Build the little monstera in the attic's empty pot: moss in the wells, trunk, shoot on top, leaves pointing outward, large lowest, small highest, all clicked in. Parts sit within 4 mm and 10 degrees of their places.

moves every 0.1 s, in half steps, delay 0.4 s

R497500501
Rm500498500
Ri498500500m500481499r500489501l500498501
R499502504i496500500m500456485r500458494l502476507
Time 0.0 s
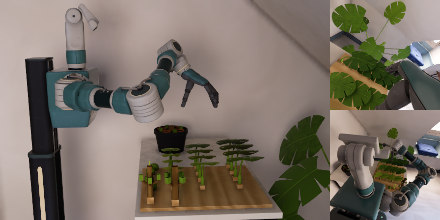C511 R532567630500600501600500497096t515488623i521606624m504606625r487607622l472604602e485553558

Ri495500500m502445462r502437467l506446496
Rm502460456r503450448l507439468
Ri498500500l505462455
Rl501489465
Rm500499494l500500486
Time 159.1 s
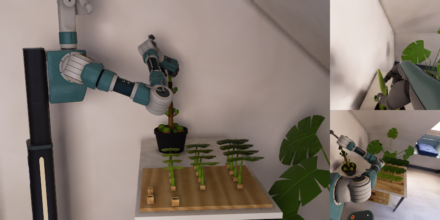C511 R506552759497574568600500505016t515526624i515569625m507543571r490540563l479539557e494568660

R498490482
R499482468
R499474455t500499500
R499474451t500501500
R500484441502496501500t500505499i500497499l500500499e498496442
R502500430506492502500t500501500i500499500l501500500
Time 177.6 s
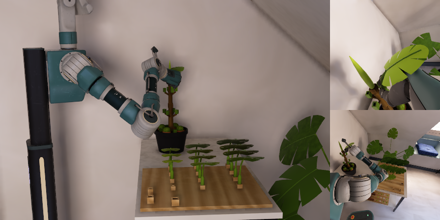C511 R509562751493556582600500509000t514537623i526556625m507545563r490543556l478542551e481589645

R502504443500500500500t500492501i495508501m500499507r500499504l500499503
R503508433502498501500i494506501m500498507r500497505l501498506
R505516423504496501500i493503500m500500506r500499506l500500504
R505524410504496501500m499500505r500500504l500500502e446484385
R505530400506496502500t500499500i497500499r500501503l500500502
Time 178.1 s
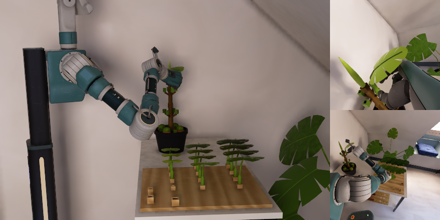C511 R510562742494557582600500508009t515530623i525564625m507544564r490542557l478541552e479588638

R501532394506496500500i498500500r500500502
R498532395506498500500r500500502
R495530404506500500500l500500501
R494528413506500502500i499500500r500500501l500500501e425414402
R493526421504500501500e431416420
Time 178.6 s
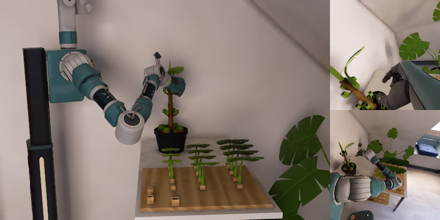C511 R512567720490554584599500511015t515526624i517568625m506543573r490541564l478540557e468585613

R493522427504502501500e429456449
R491524431504504501500l501499501e419512477
R490526422504504501500e405552497
R489532407504504501500e394560506
R487534397504506499500e388548508
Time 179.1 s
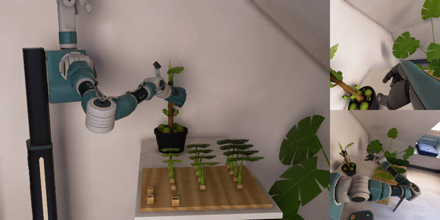C511 R511574696490550586599500512015t515525624i515569626m506543574r490541566l478540559e447568585

R485534395503508499500e395538513
R485534396502508501500
R485536396504508501500
R485536396504510499500
R485538396504510499500
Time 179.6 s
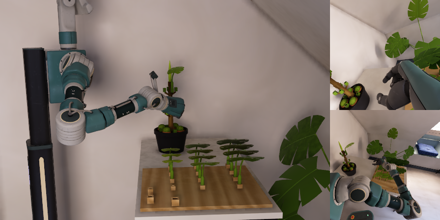C511 R508582669495546589600500506015t515525624i515569626m506543574r490540566l479539559e417578584

R486538399502510501500
R488538400502510501500
R490542400502510501500
R491546401504510501500e484510515
R495550404504510499500e494510511
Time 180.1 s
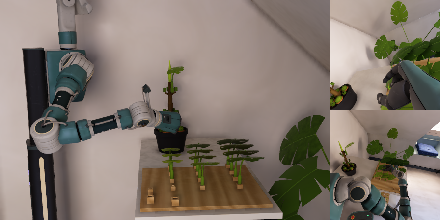C511 R505590644502543590600501498015t515525624i515569626m506543574r490540566l479539559e401585590

R497554409503510499500
R502556420502510501500
R504552436500508500500
R509550452500508500500
R513546464500508500500
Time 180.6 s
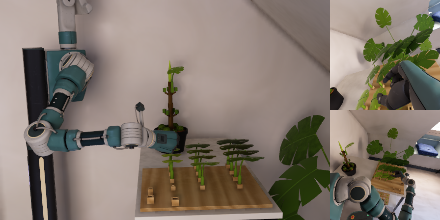C511 R503601618510540591599501488015t515525624i515569626m506543574r490540566l479539559e394589594

R522548470499506502500
R532554476497506501500
R550558486496506501500
R565558503493506502500
R574550514493504502500
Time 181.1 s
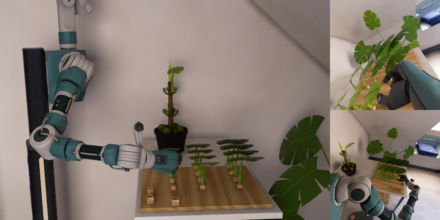C511 R506614603517539591598501481015t515525624i515569626m506543574r490540566l479539559e398593597

R575542523493504502500
R566532522491502501500e558502504
R554524522493502502500e547498500
R533516514495502502500e530498500
R514508507
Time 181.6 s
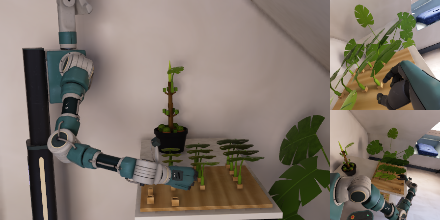C511 R521628602520542588597502477015t515525624i515569626m506543574r490540566l479539559e412597599

hold
hold
R500506517
R505510532
R506514541
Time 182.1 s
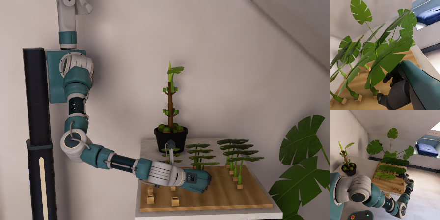C511 R531632605520546586597502476015t515525624i515569626m506543574r490540566l479539559e423597599

R507512539
R507512534
R505510527
R503506516
hold
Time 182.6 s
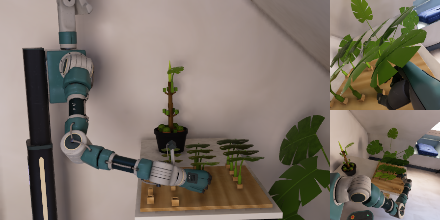C511 R532635611520546586597502476015t515525624i515569626m506543574r490540566l479539559e422599601

hold
Rt500502500i500496500
Rt500504500i500494500
Rt500504500i500494500
Rt500504500i500494500
Rt500504500i501494500
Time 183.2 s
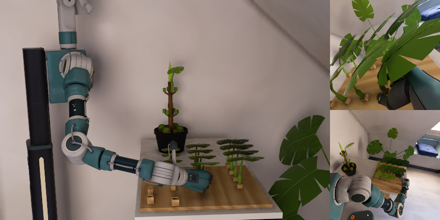C511 R534636616521546586597502476015t515525624i515569626m506543574r490540566l479539559e423601603

Ri501493500
Rt500504500i501493499
Rt500504500i500499499
Rt500500499i500496499
Rt500506498i501490497m500500499r500500499l500500499
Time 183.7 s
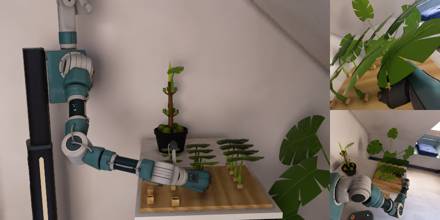C511 R533636616521546586597502476005t515531624i516560626m506543574r490540566l479539559e422601603

Rt501512496i503483494m501500497r500500497l500500497
Rt502516495i504480492l501500497
Rt502516495m500500497r500500497
R497494501504500499500m500500497r500500497l501501498
R498486499506500500500i499483493m500500497l500500498
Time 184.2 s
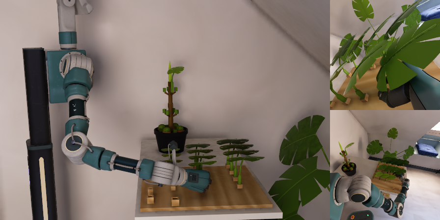C511 R534636616521546586597502476003t515533624i516558626m506543574r490540566l479539559e423601603

R501486498509500499500t501517494m500500497r500500497l500500498
R501492498509500499500m500500497r500500497l500500498
R500496500506500500500
Rt503516495m500500497r500501498l500501498
hold
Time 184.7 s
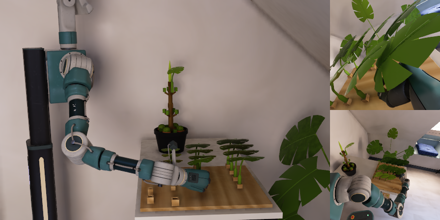C511 R533635616520544587597503476001t516533624i521555626m506543569r490540561l479540555e422601603

R497502501
Rm500501499r499501499l500501499
R498496499504500499500
R499492497509500499500
R500488489m500501499r500501499l500501499
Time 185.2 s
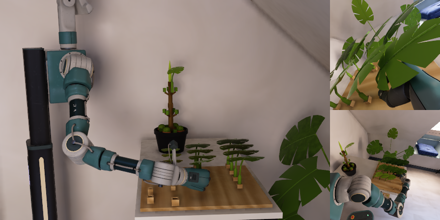C511 R534633615520540589597504476000t515534624i518555626m506543564r491541558l479540552e423601603

R499488480
R496490471
R488494468
R467494469500498500500
R442492472
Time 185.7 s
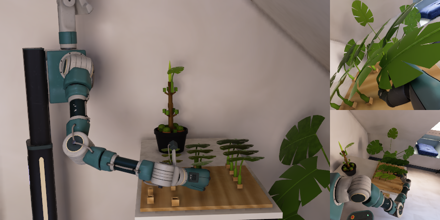C511 R533631614520537591597505476000t516535624i518555626m506545563r490542556l478542551e424601604

R417488482501498498500t504515494
R403486492501496498500e413494494
R399486502501494498500e409490499
R405486510
R410486518501494498500
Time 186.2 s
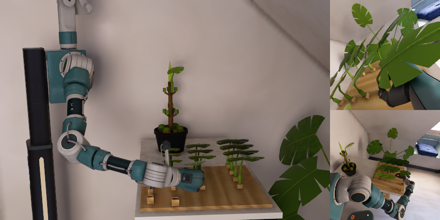C511 R523629605520537591597504477000t516535624i518555626m506545562r490543556l478542551e416599601

R416484527500492500500
R419480541498490499500
R422476557498490499500
R433472567498488499500
R451470576498486499500
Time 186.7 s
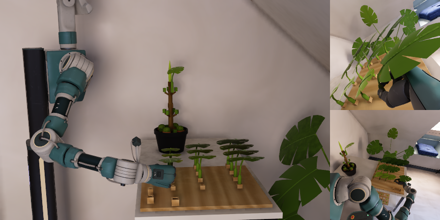C511 R500625607517537591598503481000t518535623i518555626m506545562r490543556l478542551e397597602

R468468586496482499500e466484505
R479466597496480499500e480484497
R491464601496480499500e495488490
R499464606496480499500
R510466608494478498500
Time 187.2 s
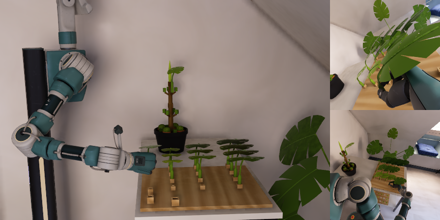C511 R483618623508539592600502491000t518535623i518555626m506545562r490543556l478542551e379594607

R518466609494478498500
R523468606496478499500
R527470606496480499500
R530472605494480498500
R532472605494478498500
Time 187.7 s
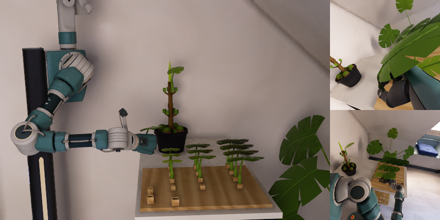C511 R482609650491543590600501510000t518535623i518555626m506545562r490543556l478542551e379591604

R536474607496478499500
R537474607496478499500
R538476605497480497500
R538476605497480497500
R538478605497478497500
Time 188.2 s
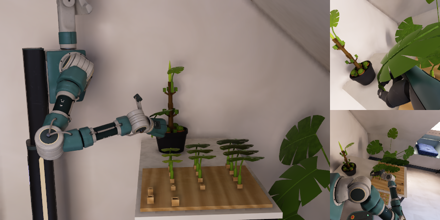C511 R488601677474547584596500529000t518535623i518555626m506545562r490543556l478542551e400594597

R540478606497478497500
R540478606497478497500
R539478608497480497500t501514495
R539476608497480497500
R539476608497478497500
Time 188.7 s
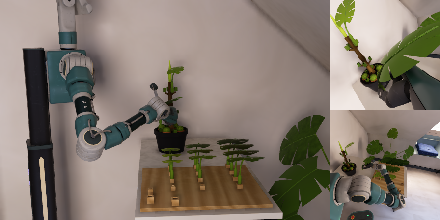C511 R497594704459550576588499548000t518535623i518555626m506545562r490543556l478542551e434597601

R537478607497478497500
R534478604497480497500
R530480594499482496500
R525482582499484496500
R518488566499488497500
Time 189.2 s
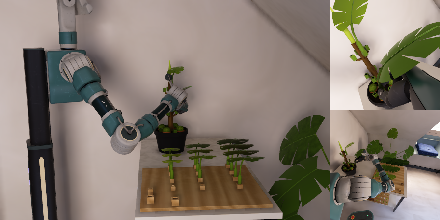C511 R507588732446553565577499564000t517535623i518555626m506545562r490543556l478542551e462598625

R513490552499492497500
R507496528499496497500
hold
hold
hold
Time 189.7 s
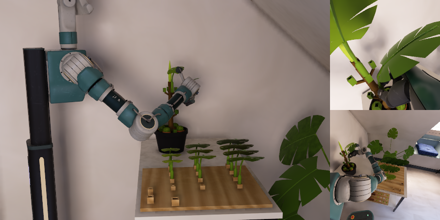C511 R514584753438555556566498575000t517535623i518555626m506545562r490543556l478542551e478593649

R503506499499504502500
R507512498499506502500
R504514499
R500510500
hold
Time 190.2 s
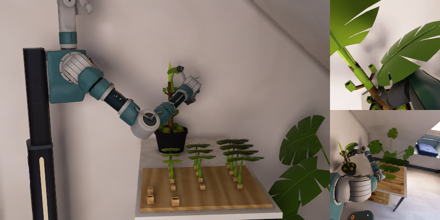C511 R515584755438555555566499575002t517534623i518556626m506545562r490543556l478542551e479591652

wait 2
R497502501499500502500
R499504504
R499506504
R497506503
R496508501
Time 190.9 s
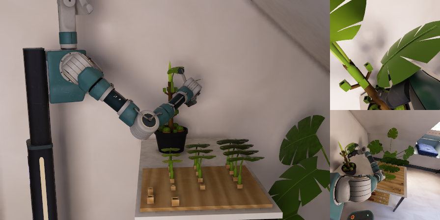C511 R516586755439555556567499574002t517533624i518556626m506545562r490543556l478542551e479592652

R497508501
hold
R497502501
hold
hold
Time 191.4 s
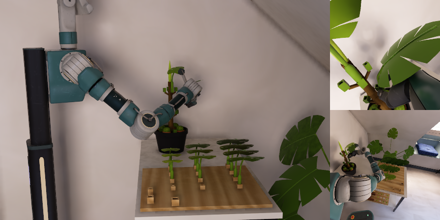C511 R516587755438555556567500574002t517533624i518556626m506545562r490543556l478542551e478592652

R497506501
R497512501
R497514501
R497512501
R497508501
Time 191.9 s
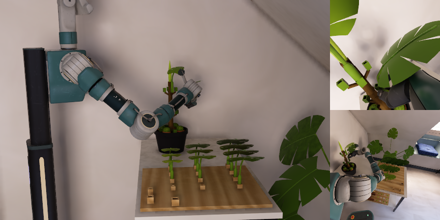C511 R516588755438555556567500574002t517533624i518556626m506545562r490543556l478542551e478592652

R497506501
hold
hold
R497508501t503519494i502480491
R496512501t503521493i502478490
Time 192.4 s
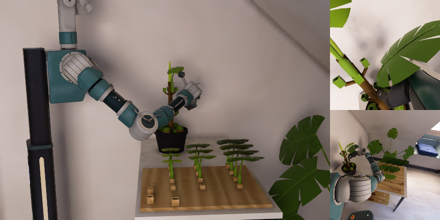C511 R516590755438554556567500574002t517533624i518556626m506545562r490543556l478542551e478593652

R496516501t503522492
R496518501
R496518501t502521492
hold
R495510502
R495502502
R495496502
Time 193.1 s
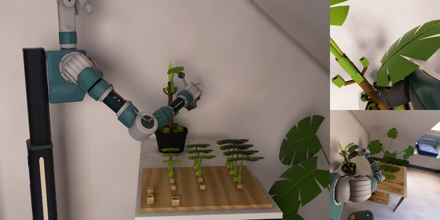C511 R517591755438554557567499574002t518533624i517555626m506545562r490543556l478542551e477594652

R496492501
R496492501
hold
hold
hold
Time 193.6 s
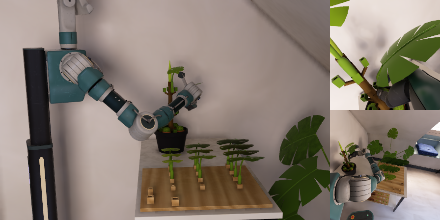C511 R517590755438554557567500574002t518533624i516556626m506545562r490543556l478542551e477593652

R497498501t501511497i502488496
R498500499t501500500i500499500
Rt500499500i500501500
R501502498t501499500i500501500
R512502485t501498499i500501499
R524502470t501497500i500502500
R530504460t499492500i499510499m500499504r500500503l500498503
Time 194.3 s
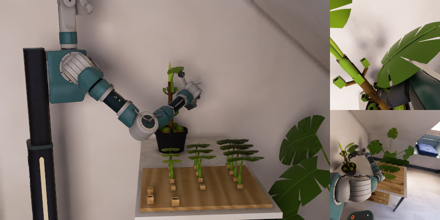C511 R516590755438555556567500574003t516533624i516557626m506545562r490543556l478542551e478593652

R529504455i499510500r500499504
R520500446502508505500t499497500m500499508r500497504l501498506
R508498433507518509500i500503500m500500505r500498505l501500504
R492498418513526511500m500501504r500499505l501500502
R484498411515530512500m500500502r500501503l500500502
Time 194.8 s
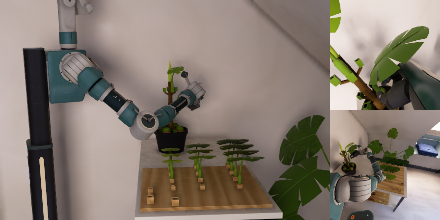C511 R521590750438555556567500574010t516529624i516561626m506545563r490542557l478541551e478592650

R477498406515532512500m500500502r500500502
R476500404515532512500m500500502r500500502l500500502
R474500397516530510500m500500502
R475502393516530510500e400514425
R475502393514528507500m500500501l500499501
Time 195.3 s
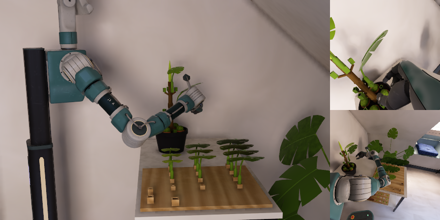C511 R523589731445545570579500562016t516525624i515569626m507544571r490540564l479540557e469597634

R475504393512526507500
R477506394511524504500
R480508392509522503500l501500500
R482510393508518503500
R484512392504516501500
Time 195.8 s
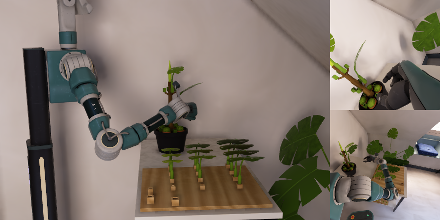C511 R518588704464531588593501537016t516525624i515569626m507544573r490540566l478540559e445601612

R486512393504516499500
R486514393502514501500
R488516393502512501500
R490518392500510500500
R492520393498510499500
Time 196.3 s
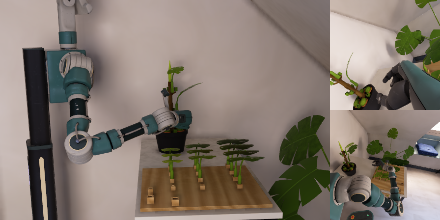C511 R514589676482523595598501519016t516525624i515569626m507544574r490540566l479539559e422600602

R494520394496510501500
R496522394496508501500
R498522395496508501500
R500526396494508500500
R501528398494508500500
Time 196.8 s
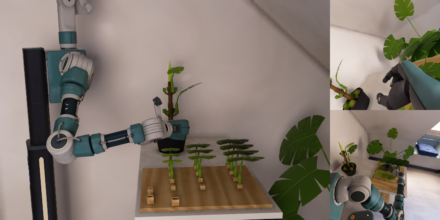C511 R511593648493523597600501507016t516525624i515569626m507544574r490540566l479539559e410598601

R505532398491508501500
R512534402491510501500
R521536414489510500500e531480479
R527542425489510500500
R542548439489512502500
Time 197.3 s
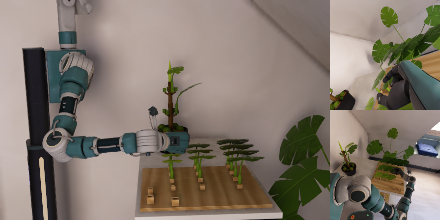C511 R512599620500527596600502499016t516525624i515569626m507544574r490540566l479539559e409596598

R555554454490516503500
R570556477489520502500
R580558495489522502500
R587552517489522502500
R590546533490524503500
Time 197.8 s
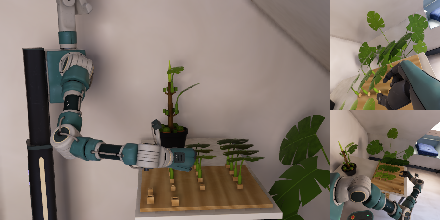C511 R518609597509535593599502490016t515525624i515569626m507544574r490540566l479539559e418592594

R590540546490524503500
R588536549493522502500e545512527
R582532545496518501500
R574528538497516501500
R559522530
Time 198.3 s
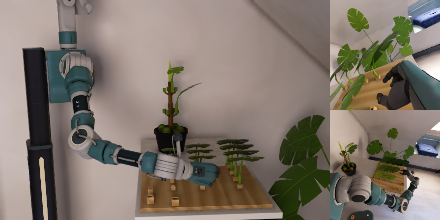C511 R542624598526544586595503469016t515525624i515569626m507544574r490540566l479539559e434595600

R544516520500508500500
R524508511
hold
hold
hold
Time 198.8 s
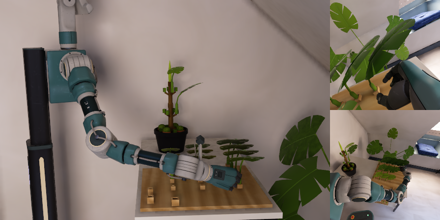C511 R561631606536546581591503458016t515525624i515569626m507544574r490540566l479539559e445596606

R503506514
R509512529
R513514539
R514512537499498502500
R514512533
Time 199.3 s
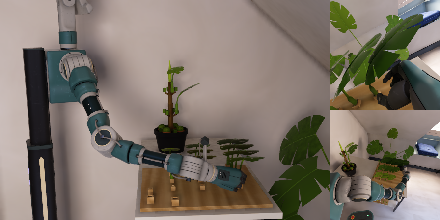C511 R564632607537546580590503456016t515525624i515569626m507544574r490540566l479539559e448597608

R509510527
R505506517
R500502506
hold
Rt500501501i500497500
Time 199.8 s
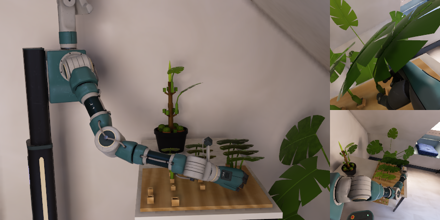C511 R567635615536547581590504457016t515525624i515569626m507544574r490540566l479539559e451598612

Rt500503501i500494500
Rt500504501
Rt499505500i500494500
Rt499506500i500494500
Rt500506500i501494500
